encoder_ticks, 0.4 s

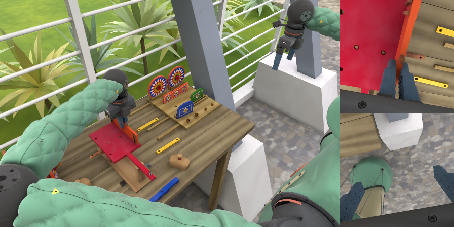R joints 128 86 -96 134 -66 110 -128, 449 -440 302, 0 0 -100, 0 -100 0, 110. L joints 114 44 -113 108 -76 79 59, 748 189 139, 0 0 -100, 0 -100 0, 7. Torso joints 554. Base. Camera 103 526 833, 54 -50 -67, -68 -73 0
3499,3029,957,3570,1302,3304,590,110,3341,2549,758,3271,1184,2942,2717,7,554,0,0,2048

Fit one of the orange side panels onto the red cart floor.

3497,3025,956,3567,1301,3303,590,110,3327,2550,741,3271,1167,2925,2715,0,554,0,0,2048
